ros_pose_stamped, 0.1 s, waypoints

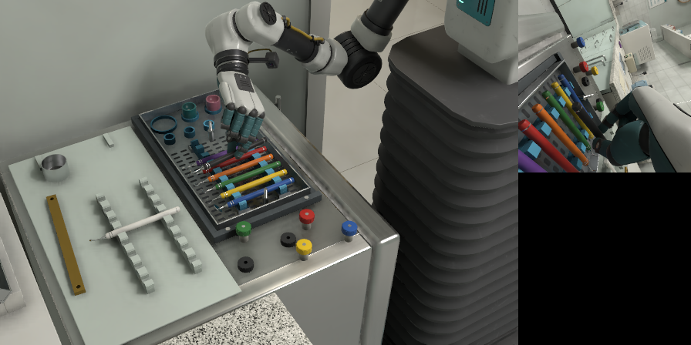R 495 -111 77, 48 27 -83, -9 96 27, 0, tips 15 36 125, 16 58 126, 7 44 67, -10 41 60, -21 40 54. Base. Camera 928 778 901, -35 -66 -67, -87 49 -1
pose: {position: {x: 0.4950, y: -0.1110, z: 0.0765}, orientation: {x: -0.008, y: 0.957, z: 0.141, w: 0.253}}
gripper: {position: 0.0002}
thumb: {thumb_x: 0.0149, thumb_y: 0.0357, thumb_z: 0.1246}
index: {index_x: 0.0158, index_y: 0.0575, index_z: 0.1255}
middle: {middle_x: 0.0068, middle_y: 0.0443, middle_z: 0.0666}
ring: {ring_x: -0.0098, ring_y: 0.0408, ring_z: 0.0596}
little: {little_x: -0.0215, little_y: 0.0402, little_z: 0.0540}
base: {forward: 0.0000, left: 0.0000, turn_left: 0.000}

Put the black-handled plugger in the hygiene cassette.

pose: {position: {x: 0.4960, y: -0.1093, z: 0.0765}, orientation: {x: -0.008, y: 0.957, z: 0.141, w: 0.253}}
gripper: {position: 0.0000}
thumb: {thumb_x: 0.0156, thumb_y: 0.0425, thumb_z: 0.1226}
index: {index_x: 0.0167, index_y: 0.0513, index_z: 0.1235}
middle: {middle_x: 0.0067, middle_y: 0.0442, middle_z: 0.0664}
ring: {ring_x: -0.0099, ring_y: 0.0410, ring_z: 0.0595}
little: {little_x: -0.0211, little_y: 0.0401, little_z: 0.0539}
base: {forward: 0.0000, left: -0.0048, turn_left: -0.009}
